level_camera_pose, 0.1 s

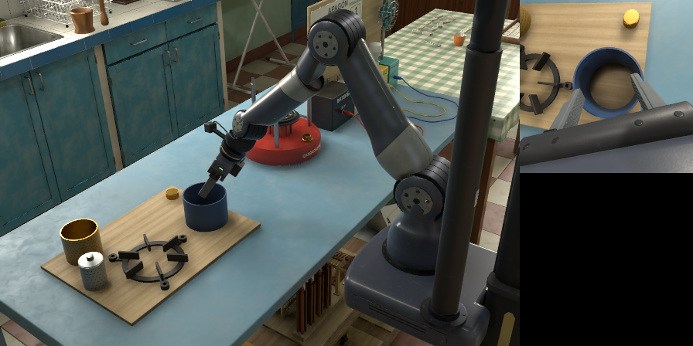R -165 846 1362, -52 84 15, 29 0 96, 71. Base. Camera 970, -2 51 86, 100 4 0
R459711590448584515529500596071 B500500500

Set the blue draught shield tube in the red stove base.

R457717591448584515529500596071
